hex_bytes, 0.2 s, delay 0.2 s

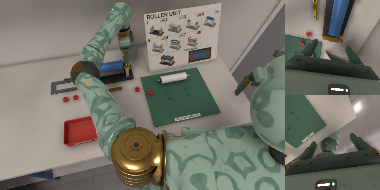R 426 517 325, 0 100 0, 99 0 -16, 110. L -84 576 597, 0 100 -1, -22 1 98, 93. Base. Camera 1584, 0 85 53, 100 0 0

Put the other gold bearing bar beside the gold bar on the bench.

8008008008008008000008047FC803800800800287800800800
